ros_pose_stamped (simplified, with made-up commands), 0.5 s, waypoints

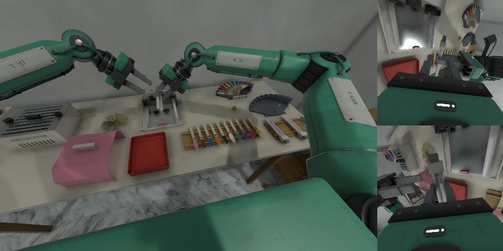R 578 15 168, 0 71 -70, 0 -70 -71, 25. L 599 64 207, 1 -70 -71, 1 -71 70, 40. Base. Head -12 49. Camera 132 -15 482, 64 -13 -75, -20 -98 0
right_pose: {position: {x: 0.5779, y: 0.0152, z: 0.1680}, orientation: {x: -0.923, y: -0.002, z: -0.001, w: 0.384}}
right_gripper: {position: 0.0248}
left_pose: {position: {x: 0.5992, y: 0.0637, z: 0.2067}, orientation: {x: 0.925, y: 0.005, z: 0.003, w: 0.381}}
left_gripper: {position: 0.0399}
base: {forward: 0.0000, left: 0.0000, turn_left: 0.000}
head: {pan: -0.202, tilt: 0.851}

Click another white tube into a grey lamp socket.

right_pose: {position: {x: 0.5782, y: 0.0152, z: 0.1680}, orientation: {x: -0.923, y: -0.002, z: -0.001, w: 0.384}}
right_gripper: {position: 0.0187}
left_pose: {position: {x: 0.6270, y: 0.0292, z: 0.1762}, orientation: {x: 0.924, y: 0.002, z: 0.008, w: 0.383}}
base: {forward: -0.0001, left: 0.0000, turn_left: 0.000}
head: {pan: -0.200, tilt: 0.851}
